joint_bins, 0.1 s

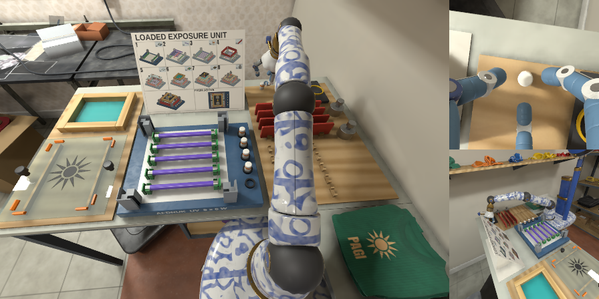R joints 7 56 -14 36 23 66 95, 777 -99 81, 42 8 -90, -33 -92 -23, 43, tips 0 -30 146, 26 15 147, -25 15 146. Torso joints 364. Base. Head -5 53. Camera 15 144 580, 60 -5 -80, -9 -100 0

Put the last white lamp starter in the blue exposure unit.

128 126 128 133 129 124 127 77 128 128 128 128 128 128 128 128 128 128 128 128 128 128 128
